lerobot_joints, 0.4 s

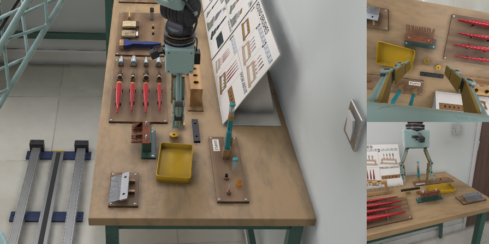R joints 42 41 99 0 38 49, 625 -538 102, 1 -1 -100, 100 -1 1, 123. Torso joints 109. Base. Camera -917 -412 1136, 82 -8 -57, -6 -100 5
{"j1.pos": 42.1, "j2.pos": 41.4, "j3.pos": 99.2, "j4.pos": -0.3, "j5.pos": 38.5, "j6.pos": 49.0, "grip.pos": 70, "t1.pos": 108.6, "forward.pos": 0.0, "left.pos": 0.0, "turn_left.pos": 0.0}

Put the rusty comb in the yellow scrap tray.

{"j1.pos": 39.5, "j2.pos": 37.4, "j3.pos": 109.4, "j4.pos": -0.1, "j5.pos": 33.2, "j6.pos": 51.4, "grip.pos": 70, "t1.pos": 108.6, "forward.pos": 0.0, "left.pos": 0.0, "turn_left.pos": 0.0}
